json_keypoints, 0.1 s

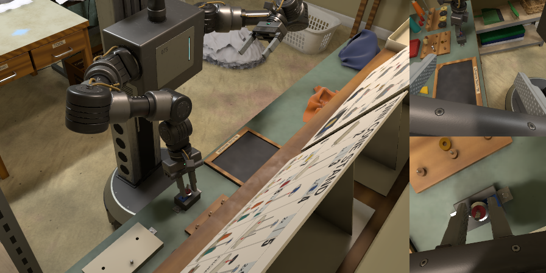R 461 -351 58, 31 -11 -94, -32 -95 0, 28. L 397 89 309, -9 -87 -48, -89 29 -36, 110. Base. Camera 913 -952 980, -41 61 -68, 81 58 4
{"right": {"points": [424.0, -337.8, 171.5, 469.2, -327.8, 58.2, 453.8, -373.4, 58.2]}, "left": {"points": [407.8, 194.0, 366.1, 339.4, 108.1, 285.0, 454.5, 70.3, 332.2]}, "base": [0.0, 0.0, 0.000]}

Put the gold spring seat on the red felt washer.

{"right": {"points": [424.1, -337.8, 179.8, 469.3, -327.8, 66.5, 453.9, -373.5, 66.6]}}
